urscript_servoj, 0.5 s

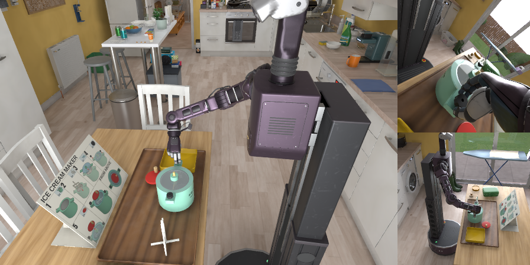R joints 36 46 -53 65 100 -73 -101, 429 -252 154, 0 0 -100, -18 98 0, 25, tips 13 21 104, 20 58 106, 5 59 106, -9 35 47, -18 35 43. Torso joints 851. Base. Camera 164 677 956, 14 -82 -56, -99 -16 -2
servoj([0.6267, 0.8080, -0.9289, 1.1333, 1.7413, -1.2784, -1.7698])
rq_move(175)
set_thumb([0.013, 0.021, 0.104])
set_index([0.020, 0.058, 0.106])
set_middle([0.005, 0.059, 0.106])
set_ring([-0.009, 0.035, 0.047])
set_little([-0.018, 0.035, 0.043])
set_torso([0.851])
set_base([0.000, 0.000, 0.0000])

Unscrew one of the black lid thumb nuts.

servoj([0.3430, 1.0134, -0.8632, 1.5876, 1.3250, -0.5953, -0.5382])
rq_move(141)
set_thumb([0.012, 0.016, 0.105])
set_index([0.021, 0.064, 0.106])
set_middle([0.005, 0.065, 0.106])
set_ring([-0.009, 0.034, 0.052])
set_little([-0.018, 0.033, 0.047])
set_base([0.000, 0.000, 0.0002])
